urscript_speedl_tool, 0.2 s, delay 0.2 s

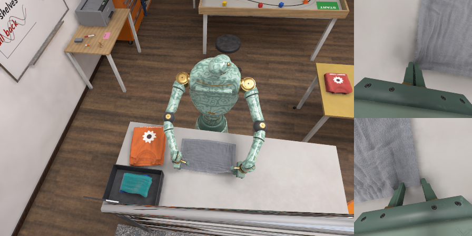R -133 1751 646, 7 100 2, -20 3 -98, 42. L 283 1705 555, -33 94 7, 19 -1 98, 3. Base. Camera 1766, -8 85 53, 100 9 0

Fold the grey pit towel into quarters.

speedl(in_tool([-0.001, -0.010, 0.005, 0.00, 0.00, 0.00]), a=5) # right
rq_move(171) # right
speedl(in_tool([0.000, 0.000, 0.000, 0.00, 0.00, 0.00]), a=5) # left
rq_move(254) # left
set_base([0.000, 0.000, 0.00])
